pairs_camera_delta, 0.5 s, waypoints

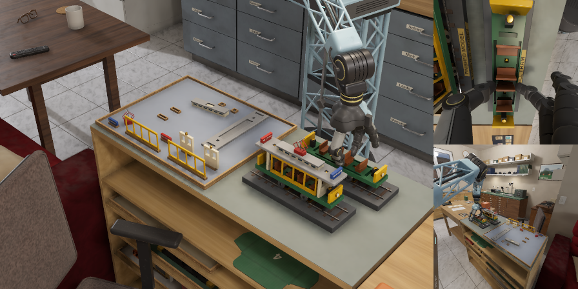R 368 28 1704, 6 82 57, 69 -45 57, 39, tips 0 -33 175, 30 99 175, 0 29 178, -30 99 175. Camera 1957, -2 -82 -57

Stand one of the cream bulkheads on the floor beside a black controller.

position x=-26 y=-61 z=-38 grip=+10 thumb thumb_x=+0 thumb_y=-5 thumb_z=+0 index index_x=+0 index_y=+25 index_z=-17 middle middle_x=+0 middle_y=+5 middle_z=+0 ring ring_x=+0 ring_y=+24 ring_z=-17
